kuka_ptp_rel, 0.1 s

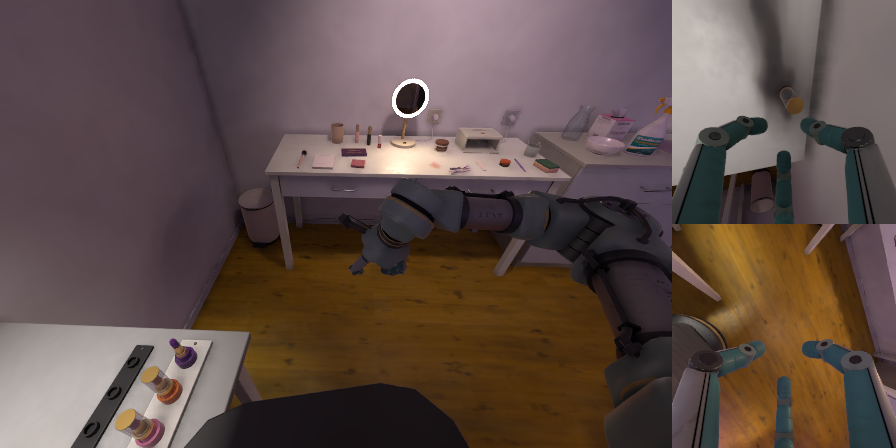R joints 84 41 -82 125 -149 108 -68, 490 -141 150, 39 7 -92, 43 -90 11, 49, tips 0 -33 146, 28 16 146, -28 17 146. L joints 57 95 -65 83 -121 86 75, 341 716 110, 13 19 -97, -34 93 14, 44, tips 0 30 147, 26 -15 146, -25 -15 146. Torso joints 322. Base. Camera 109 -9 587, 77 -10 -63, -13 -99 0

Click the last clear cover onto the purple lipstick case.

R: GRIP(49.3)
L: PTP_REL {A1 0.17, A2 -1.91, A3 0.57, A4 -4.88, A5 -0.39, A6 2.67, A7 -3.85}
L: GRIP(43.9)
